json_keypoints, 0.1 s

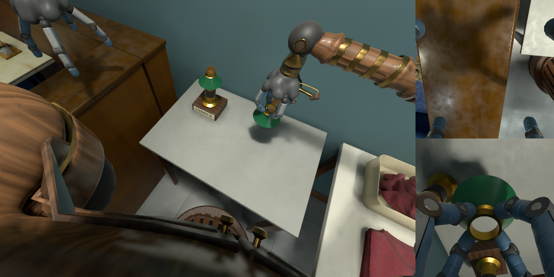R 615 -61 1062, 0 0 -100, -37 93 0, 40, tips 0 -30 178, 29 0 178, 0 30 178, -31 0 178. L 458 641 1265, 10 10 -99, 61 -79 -2, 195, tips 0 110 179, 110 0 179, 0 -110 179, -110 0 179. Camera 99 26 1595, 47 17 -86, 35 -94 0
{"right": {"points": [615.2, -60.5, 1182.2, 626.4, -88.8, 1062.3, 603.9, -32.8, 1062.1], "thumb": [0.0, -29.7, 177.8], "index": [29.5, 0.4, 177.6], "middle": [0.0, 30.2, 178.2], "ring": [-30.6, -0.5, 177.8]}, "left": {"points": [446.7, 629.7, 1384.1, 524.3, 556.4, 1263.3, 392.1, 726.4, 1267.2], "thumb": [0.0, 109.8, 178.8], "index": [109.9, 0.0, 178.8], "middle": [0.0, -109.8, 178.8], "ring": [-109.8, 0.0, 178.8]}}

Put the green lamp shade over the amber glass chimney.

{"right": {"points": [645.9, -69.6, 1226.5, 654.3, -91.4, 1106.6, 637.3, -48.9, 1106.4], "thumb": [0.0, -16.7, 171.7], "index": [12.0, 0.2, 169.1], "middle": [-0.5, 9.7, 168.4], "ring": [-11.6, -0.2, 168.5]}, "left": {"points": [446.6, 629.8, 1384.3, 524.2, 556.5, 1263.4, 392.0, 726.4, 1267.3]}}
